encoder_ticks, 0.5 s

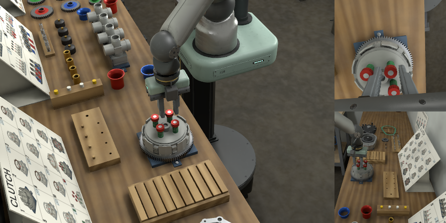R joints -5 29 -58 118 32 50 111, 351 -294 108, 0 0 -100, 5 100 0, 30. Torso joints 484. Base. Camera 1284 -608 1024, -69 23 -68, 36 93 -5
1996,2378,1383,3396,2415,2619,3307,30,484,0,0,2048

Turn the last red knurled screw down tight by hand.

2138,2304,1571,3397,2284,2576,2664,30,484,0,0,2048
